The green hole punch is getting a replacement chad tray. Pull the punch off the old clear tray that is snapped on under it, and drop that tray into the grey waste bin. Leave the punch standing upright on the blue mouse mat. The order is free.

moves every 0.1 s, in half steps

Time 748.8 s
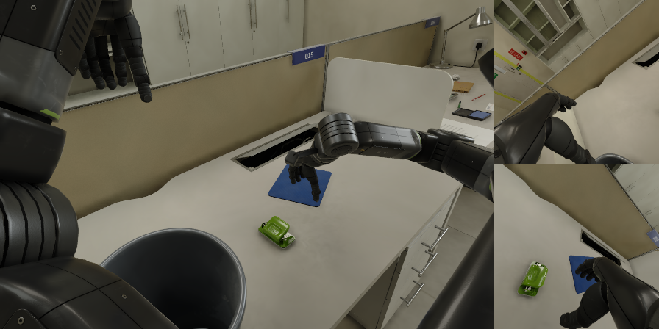C532 R528615400510599503456501590080t515499624i521594625m504594626r488595622l473595606e609588394 L453527352500600500564500423096t515512623i521394624m504394625r487393622l472396602e449535282

R419552500518470476500e419492506
R432556500518472476500
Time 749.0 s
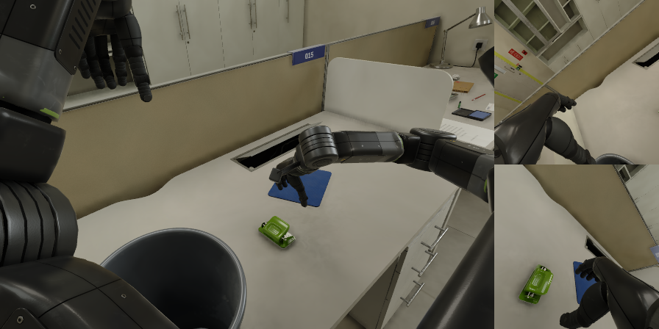C532 R520620400518598511447500585080t515499624i521594625m504594626r488595622l473595606e600586395 L453527352500600500564500423096t515512623i521394624m504394625r487393622l472396602e449534282

R447558499517474478500
R464554497515476481500
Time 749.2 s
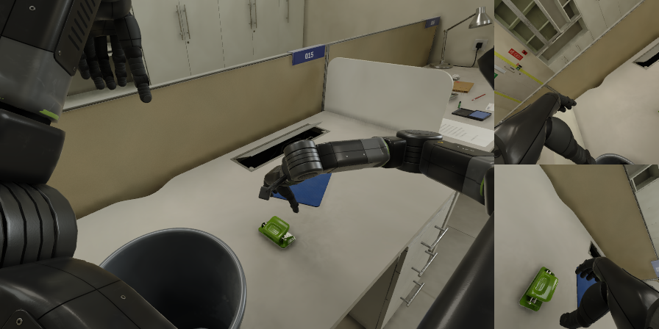C532 R515626401524595518440500580080t515499624i521594625m504594626r488595622l473595606e594587394 L453527352500600500564500423096t515512623i521394624m504394625r487393622l472396602e449534282

R480546497511482486500
R491536498
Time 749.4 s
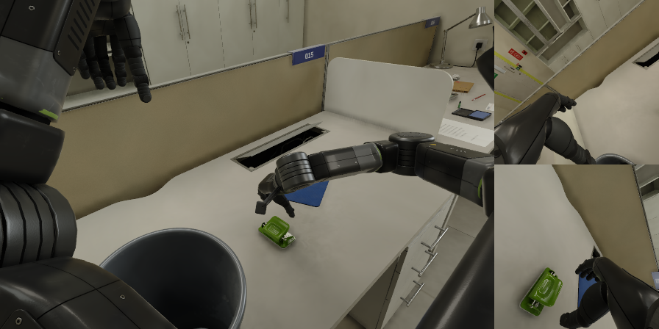C532 R512631401528593524435500576080t515499624i521594625m504594626r488595622l473595606e591588394 L453527352500600500564500423096t515512623i521394624m504394625r487393622l472396602e449534282

R497524500
hold
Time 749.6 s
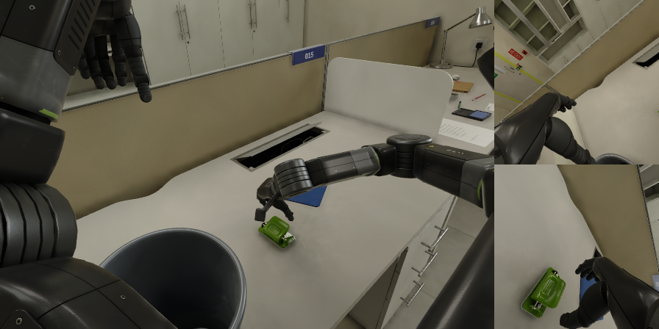C532 R512634401529593525434500575080t515499624i521594625m504594626r488595622l473595606e590590394 L453527352500600500564500423096t515512623i521394624m504394625r487393622l472396602e449534282

R501502498
hold
hold
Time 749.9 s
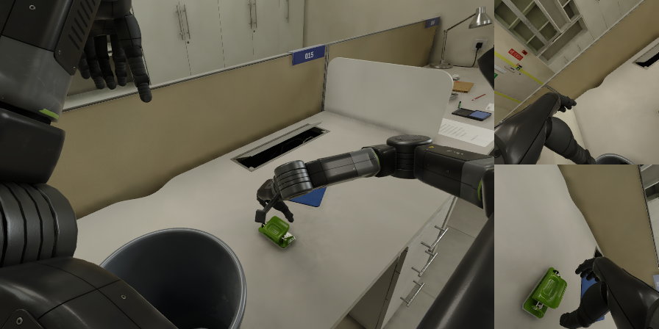C532 R512634401528593525434500575080t515499624i521594625m504594626r488595622l473595606e591590393 L453527352500600500564500423096t515512623i521394624m504394625r487393622l472396602e449534282

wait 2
R501496498
R501494498
hold
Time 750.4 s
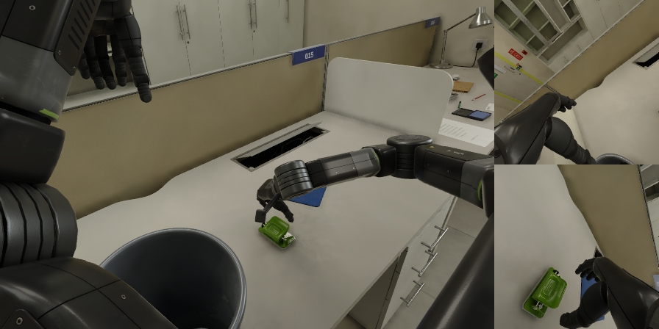C532 R512634401528593525434500575080t515499624i521594625m504594626r488595622l473595606e591590393 L453527352500600500564500423096t515512623i521394624m504394625r487393622l472396602e449534282

hold
hold
